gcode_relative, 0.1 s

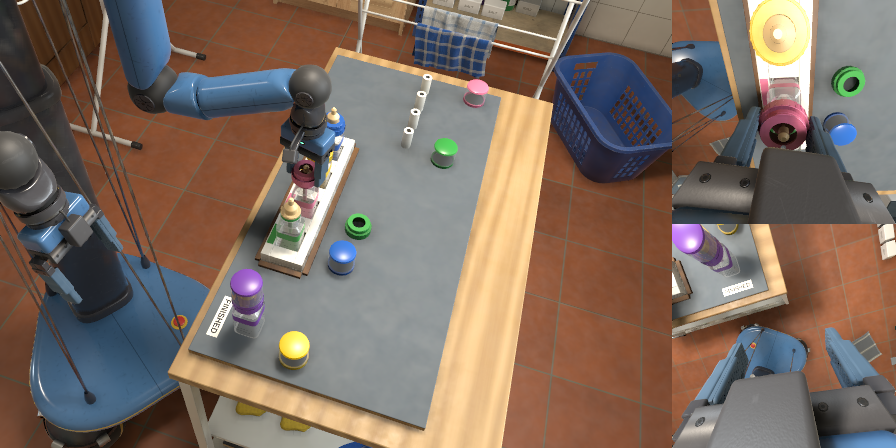R 375 -54 1110, 28 16 -95, 48 -88 0, 94. L 325 399 1000, 0 0 -100, 93 36 0, 56. Base. Camera 985 -129 1950, -44 42 -80, 62 79 7

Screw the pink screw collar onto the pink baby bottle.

T2 G91 G1 X-0.4 Y-0.3 Z-5.4 A-0.1 B0.2 C0.0 S43.1
